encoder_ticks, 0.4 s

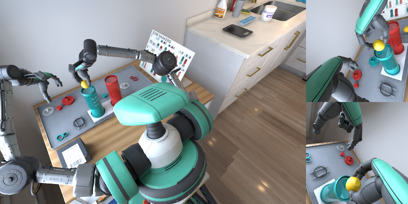R joints 147 7 -87 69 99 -79 37, 570 115 265, 0 -1 -100, 87 49 -1, 33, tips 15 21 124, 24 70 125, 7 69 125, -10 43 56, -22 41 51. L joints 138 56 -75 82 107 -92 -5, 574 254 281, 0 -1 -100, -77 64 -1, 86, tips 16 4 124, 23 -97 125, 6 -97 125, -10 -40 66, -21 -39 59. Torso joints 83. Base. Camera -116 193 786, 53 -39 -75, -61 -79 -2
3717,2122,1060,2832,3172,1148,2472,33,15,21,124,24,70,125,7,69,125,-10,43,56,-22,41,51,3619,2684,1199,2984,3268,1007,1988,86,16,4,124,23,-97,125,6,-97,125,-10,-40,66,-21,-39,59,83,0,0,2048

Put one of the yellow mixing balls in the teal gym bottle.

3698,2142,1052,2884,3153,1168,2502,19,16,36,121,23,62,124,6,62,123,-10,43,56,-22,41,51,3619,2684,1199,2984,3268,1007,1988,86,15,4,124,23,-97,125,6,-97,125,-10,-41,66,-21,-39,59,83,0,0,2048
